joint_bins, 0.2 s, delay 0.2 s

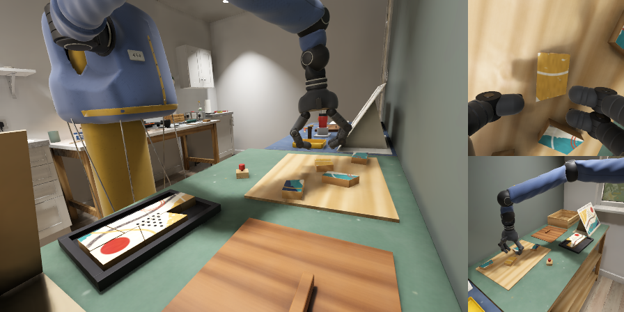R joints 93 21 -108 81 -71 2 142, 885 -62 81, 8 2 -100, 98 16 8, 49, tips 0 -37 159, 15 35 160, -15 35 161. Torso joints 732. Camera 929 -768 242, -43 87 -25, 90 42 -7

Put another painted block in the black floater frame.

127 126 126 125 130 129 127 82 128 128 128 128 128 128 128 128 128 132
